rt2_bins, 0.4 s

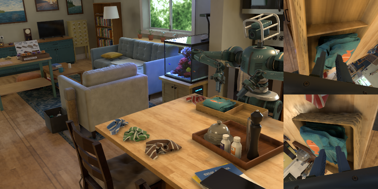R 395 -100 114, 57 38 -73, -79 -1 -61, 23. L 391 86 114, 57 -37 -74, 79 1 61, 24. Base. Camera 2116 1200 843, -57 -75 -33, -79 61 -5

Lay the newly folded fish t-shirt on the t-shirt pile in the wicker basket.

0 127 127 131 127 131 126 201 127 128 131 129 131 129 200 128 128 128
